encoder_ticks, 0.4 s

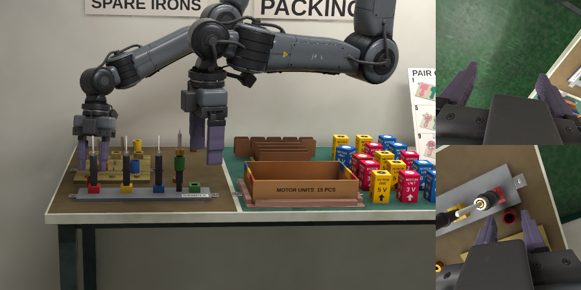R joints 21 -3 4 50 -23 -63 -46, 541 -152 61, 12 25 -96, 90 -44 0, 40. L joints -7 -5 8 110 -18 -102 9, 383 254 205, 0 0 -100, 0 -100 0, 94. Torso joints 648. Base. Camera 736 1310 528, -32 -91 -27, -94 33 3
2283,2012,2091,2622,1791,1337,1528,40,1964,1994,2137,3294,1847,886,2150,94,648,0,0,2048

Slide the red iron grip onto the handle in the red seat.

2304,2017,2082,2560,1806,1377,1516,40,1964,1994,2137,3294,1847,886,2150,94,648,0,0,2048
